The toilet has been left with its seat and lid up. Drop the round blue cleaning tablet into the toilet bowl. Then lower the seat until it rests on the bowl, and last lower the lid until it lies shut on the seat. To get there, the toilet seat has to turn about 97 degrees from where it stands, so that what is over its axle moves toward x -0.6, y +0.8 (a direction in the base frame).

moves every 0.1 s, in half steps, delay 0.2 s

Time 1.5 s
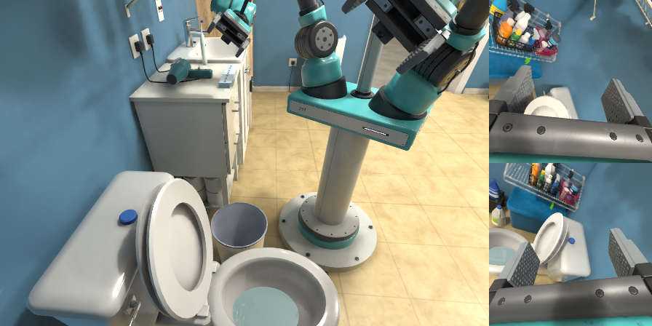C538 R489547452474520405424436508094 L545520333432519429435440547094

hold
R509502488500496497500
R524504472501488494500
R534504459499482493500
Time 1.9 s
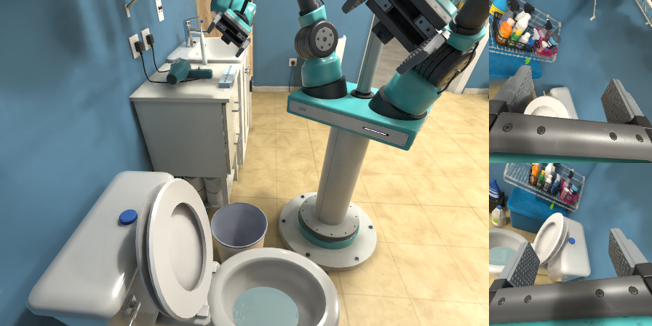C538 R490547451474520405424436507094 L545520333432519429435440547094

R535504457501480492500
R536506455501480492500
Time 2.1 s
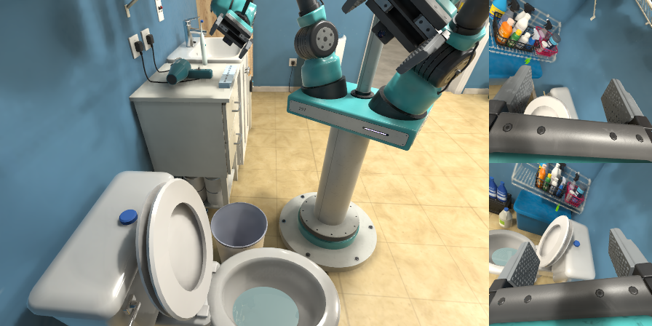C538 R493547448480520404422438503094 L545520333432519429435440547094

R537506453500480490500
R543508444501476489500
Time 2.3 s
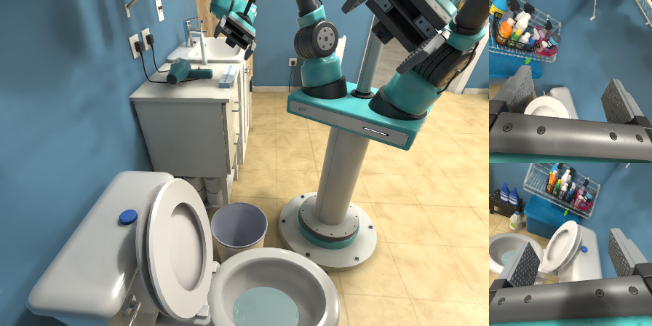C538 R497548443488521403420440497094 L545520333432519429435440547094

R555512430504468489500
R560514421506466488500
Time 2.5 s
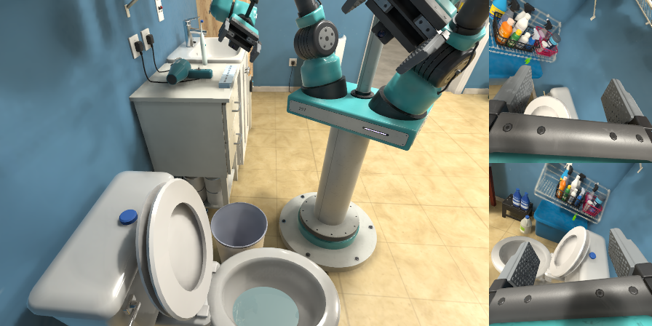C538 R502549436499522402418444488094 L545520333432519429435440547094

R562514417507466487500
R563516411510466487500
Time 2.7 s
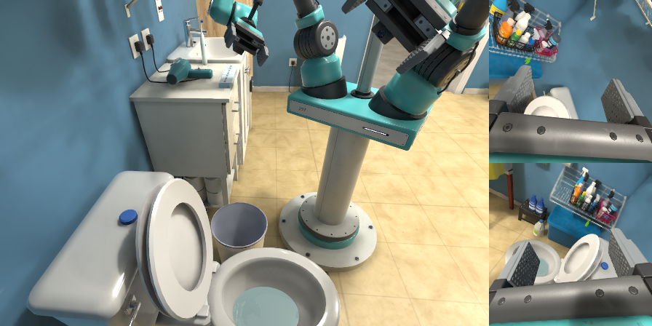C538 R507550429510523403418447479094 L545520333432519429435440547094

R560520408513468490500
R556522406514470492500
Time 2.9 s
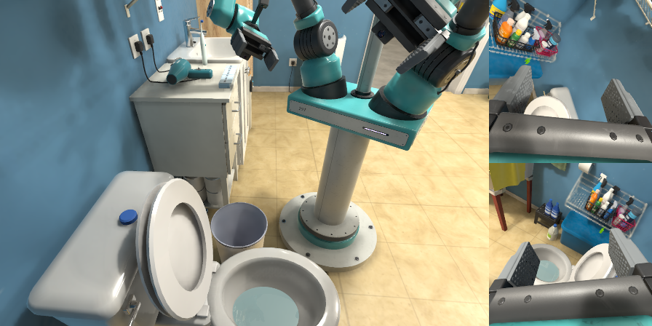C538 R514552420523526406418452467094 L545520333432519429435440547094

R549524406517472492500
R541530405518476494500
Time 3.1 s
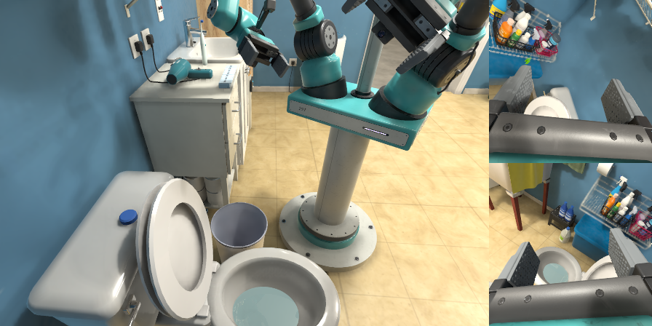C538 R522554407538530412423458452094 L545520333432519429435440547094

R531534403522482496496
R512542405525490496500
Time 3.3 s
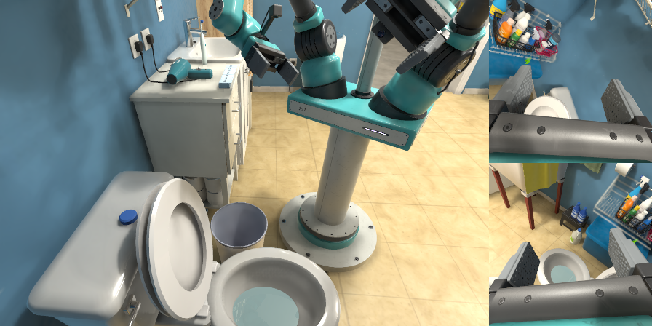C538 R525557399545534417426463444094 L545520333432519429435440547094

R491548406528496496500
R463554420529506498496
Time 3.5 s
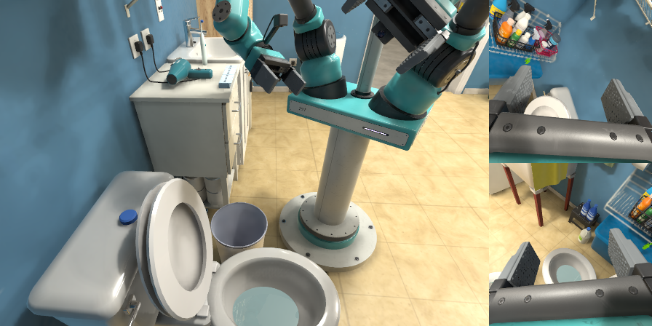C538 R528562386551541425429471436090 L545520333432519429435440547094

R439556438529514498500
R413556459527522499496
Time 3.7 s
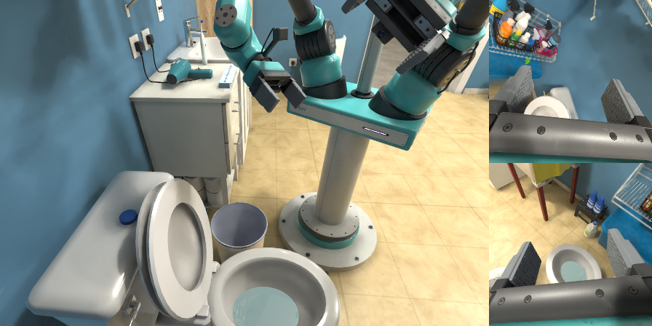C538 R526566379552547429429477433086 L545520333432519429435440547094

R400552479524526499500
R395548495519526498500
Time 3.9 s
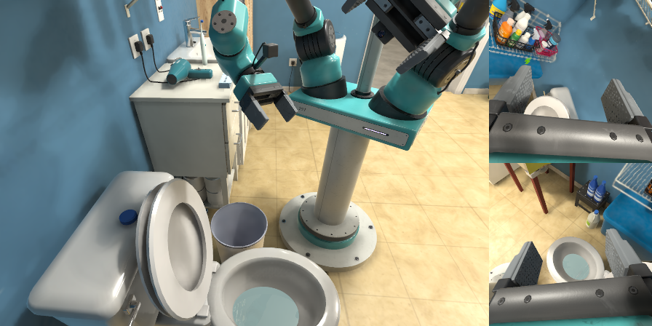C538 R519573372548554431425485436082 L545520333432519429435440547094

R392544505516526498500
R390542512514528499500
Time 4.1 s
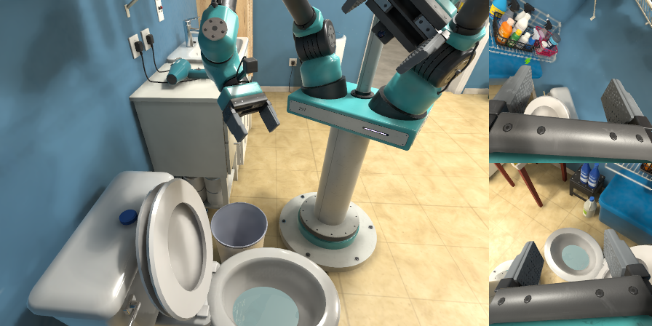C538 R508578370542560432419491442082 L545520333432519429435440547094

R388540516513528500500
R391540519512526499497
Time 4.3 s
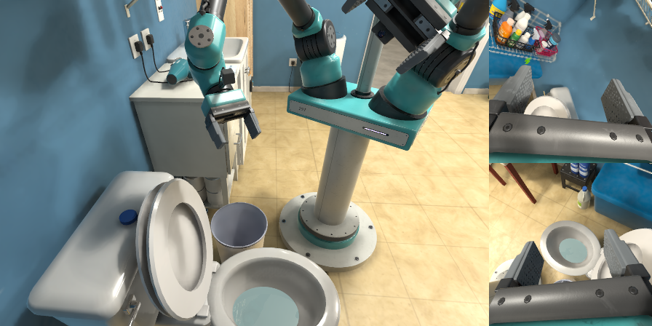C538 R496583371536563432414494449082 L545520333432519429435440547094

R391540519512526499500
R392542518510528500500
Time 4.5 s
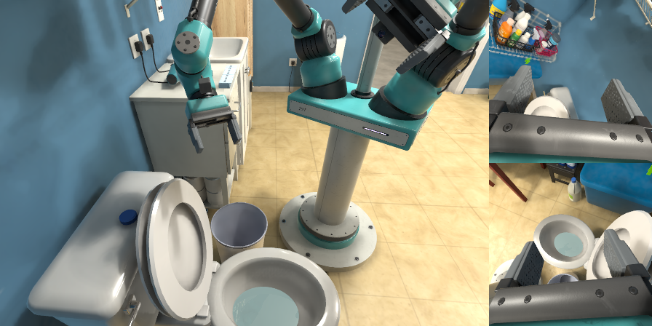C538 R482588373528567431408498460080 L545520333432519429435440547094

R394544516507528499500
R394544514507526499500
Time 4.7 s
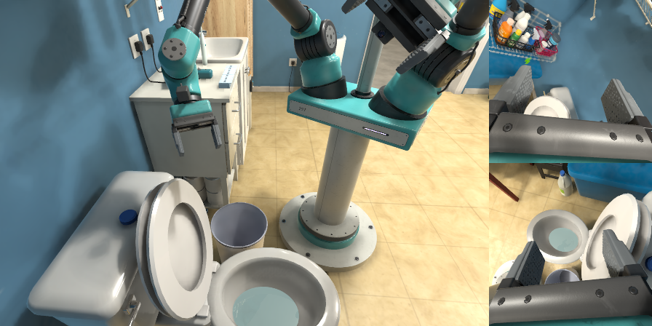C538 R470593375522570432405500469079 L545520333432519429435440547094

R393546512508528501500
R397546511507528502500
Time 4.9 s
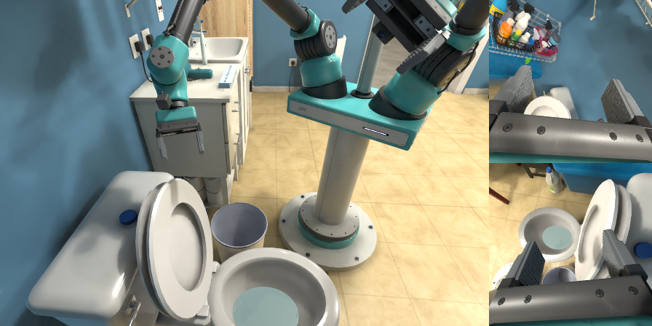C538 R461596376517571431403500476079 L545520333432519429435440547094

R396550512506528501500
R399554507506526501500
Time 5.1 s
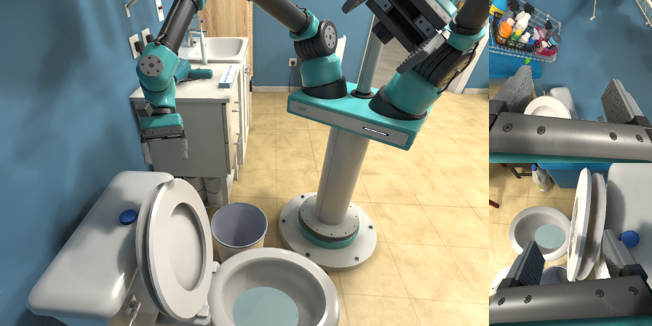C538 R450601377510573432401501487079 L545520333432519429435440547094

R401560503504526502500
R415560498504524502500
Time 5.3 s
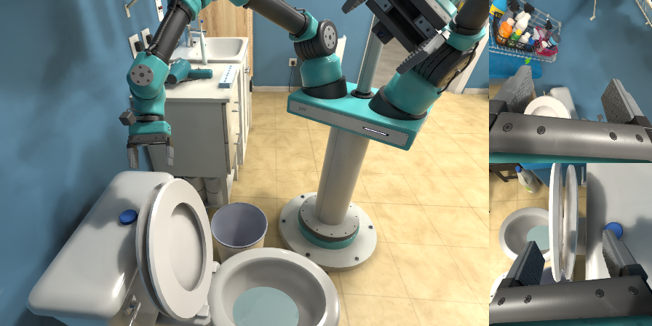C538 R439607378503574433400501496079 L545520333432519429435440547094

R431560493504522502500
R455552487501516502500
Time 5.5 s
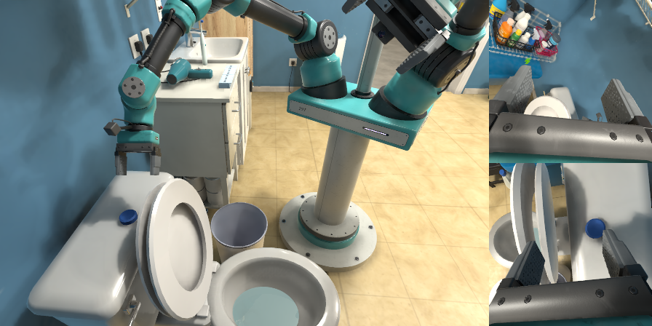C538 R428613378497575435400501506079 L545520333432519429435440547094

R473542488501510502500
R488524491
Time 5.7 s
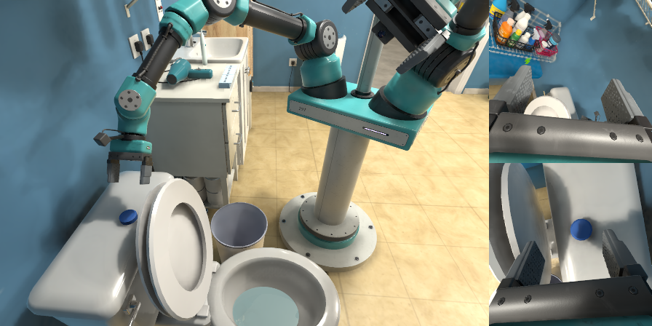C538 R422619377492576436401500513079 L545520333432519429435440547094

R496510495500502500500
hold
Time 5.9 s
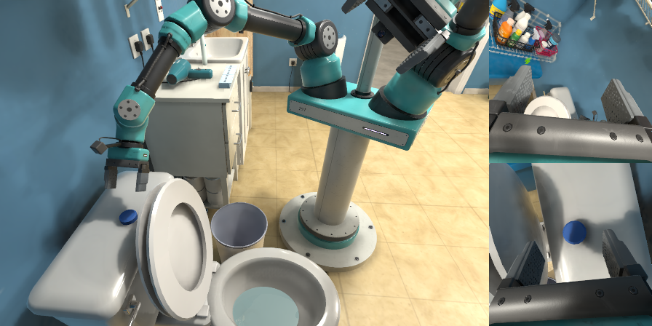C538 R419623375490577437401500516079 L545520333432519429435440547094

hold
R502502499500500500496
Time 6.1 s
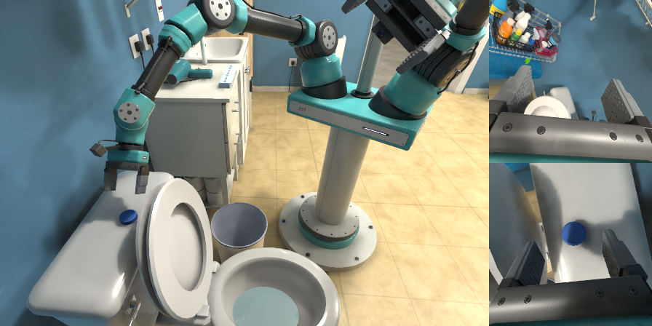C538 R419624375490577437401500516079 L545520333432519429435440547094

R498508491
R497518482
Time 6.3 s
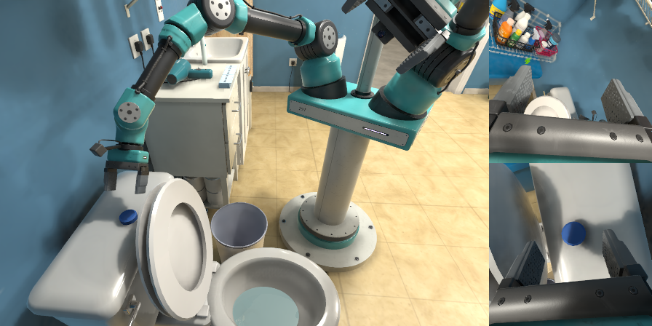C538 R419624375490577436401500516075 L545520333432519429435440547094

R496532475
R495542474
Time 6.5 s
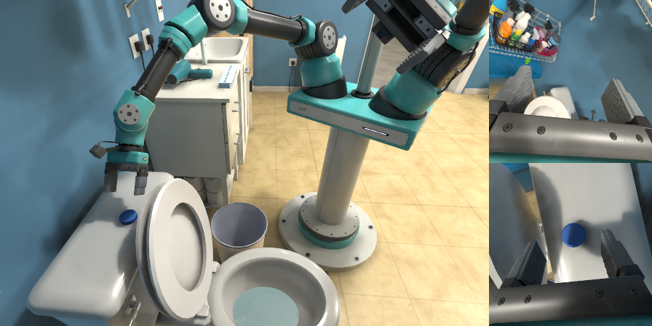C538 R419625374490577436401500516075 L545520333432519429435440547094

R494542476
R497538482
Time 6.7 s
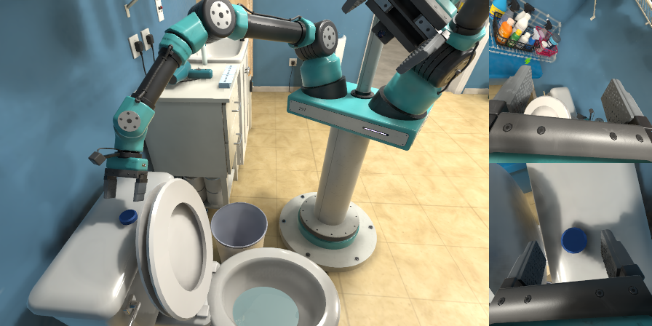C538 R418630370490577437401500516075 L545520333432519429435440547094

R499538488
R498538491
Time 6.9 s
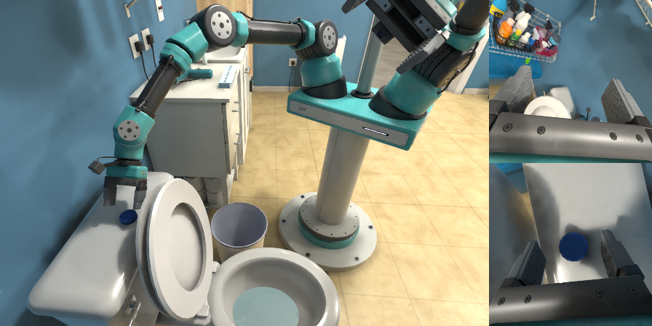C538 R418634368490577437401500516075 L545520333432519429435440547094

R498532494
R499524496
